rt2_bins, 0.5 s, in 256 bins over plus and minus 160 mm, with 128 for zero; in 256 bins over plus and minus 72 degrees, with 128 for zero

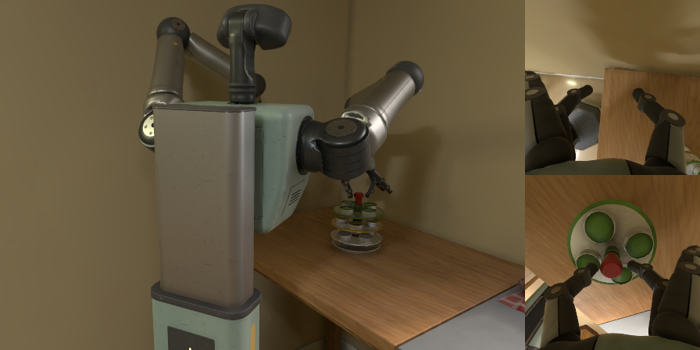R 627 -160 193, 0 0 -100, 58 -81 0, 45, tips 0 -32 145, 23 99 132, 0 30 146, -23 102 129. L 497 277 299, 24 44 -87, 87 -49 0, 59, tips 0 40 145, 23 -101 131, 0 -38 147, -23 -102 129. Base. Camera -836 -468 582, 88 41 -22, 42 -91 1

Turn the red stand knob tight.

0 128 128 129 128 128 128 191 128 133 128 128 128 129 128 124 128 128 128 128 128 128 128 128 128 128 134 128 128 128 128 128 128 128 128 128 128 128 128 128 128 128
